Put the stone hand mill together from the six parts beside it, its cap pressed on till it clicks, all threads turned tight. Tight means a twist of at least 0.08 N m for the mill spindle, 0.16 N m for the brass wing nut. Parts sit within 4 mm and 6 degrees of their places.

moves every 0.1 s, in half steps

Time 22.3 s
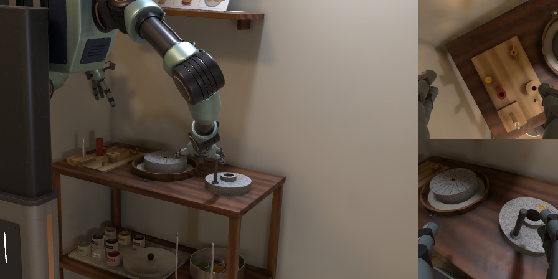C515 R497628660495552585600501505126t500425646i512574647m488574647e495547548 L400605764527595518552502415126t500575645i512426647m488426647e355583688

R499498499 L497498500
R500498497
R510500493501496499500
R527506488504490496500
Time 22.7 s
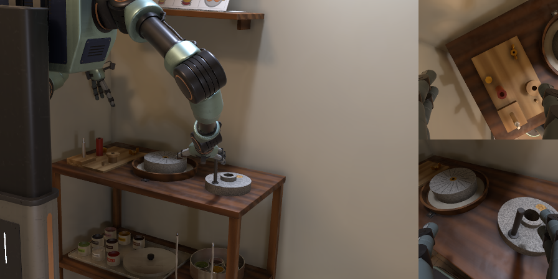C515 R499628659494551585600501507126t500425646i512574647m488574647e496547549 L400605765527595518552502415126t500575645i512426647m488426647e355583688

R543508482506486495500
R555506476506484492500
R560502474506482492500
R557496474506484495500 L497498497
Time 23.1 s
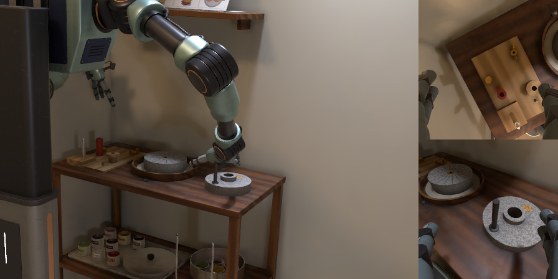C515 R510630655486549586598495518126t500425646i512574647m488574647e503543553 L400605765527595518552502415126t500575645i512426647m488426647e355583688

R546492479504488496500
R526494487504492496500
R509496492
hold
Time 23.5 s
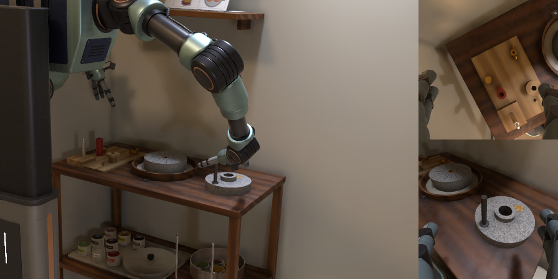C515 R517629652481547587597493525126t500425646i512574647m488574647e505541555 L400605764527595518552502415126t500575645i512426647m488426647e354583688

hold
R497498500
hold
B499496498
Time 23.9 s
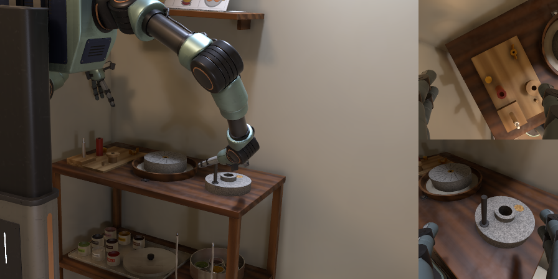C515 R517629652482547587597493524126t500425646i512574647m488574647e505541555 L400605764527595518552502415126t500575645i512426647m488426647e354583688

B498487494
L500498497 B497477490
B496467485
B494459481
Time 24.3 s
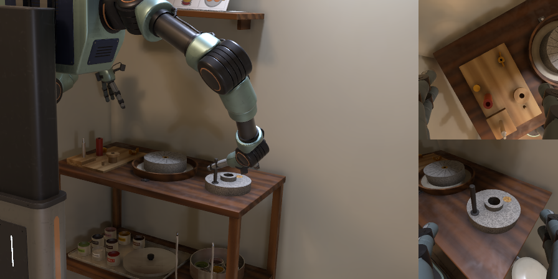C515 R527629641485547587598492521126t500425646i512574647m488574647e511541546 L414605758528594517549501413126t500575645i512426647m488426647e364583684

B493452478
B492446476
B491441473
B490437471
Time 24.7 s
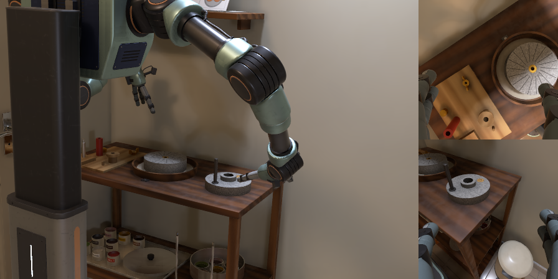C515 R550629616492547588599493513126t500425646i512574647m488574647e526541525 L447605742529595515542502409126t500575645i512426647m488426647e389583673

B490434469
B490433469
B489432468
B489434470
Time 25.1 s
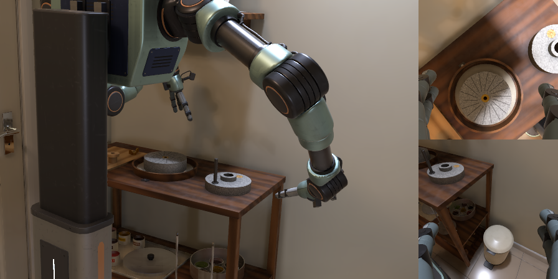C515 R575629584500547588600493504126t500425646i512574647m488574647e542541495 L484605719530595512533502406126t500575645i512426647m488426647e420583656

B490437471
B491444474
B492449476
B494456479
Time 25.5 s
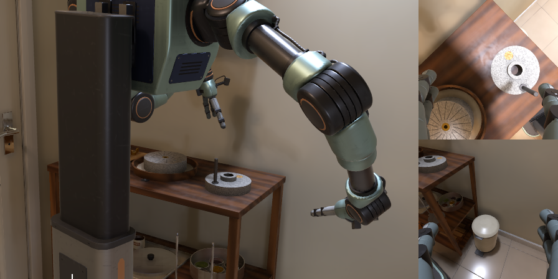C515 R593629556507546588600493496126t500425646i512574647m488574647e553541469 L513604697531595510526502403126t500575645i512426647m488426647e445583639

R493494503498500499500 B495463483
B496472487
B497481491
B499491495
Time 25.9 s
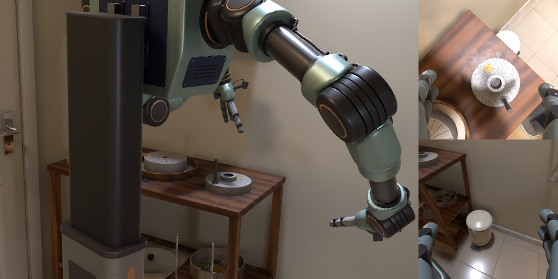C515 R600629543510547588599493493126t500425646i512574647m488574647e558540455 L525605687531595509522502403126t500575645i512426647m488426647e457583629

hold
hold
hold
hold
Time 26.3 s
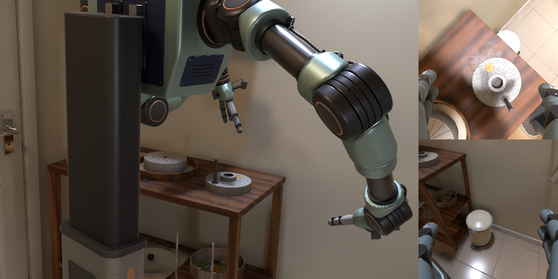C515 R599629543510547588599492492126t500425646i512574647m488574647e558540454 L524605688531595509522501403126t500575645i512426647m488426647e457583629

hold
hold
hold
hold
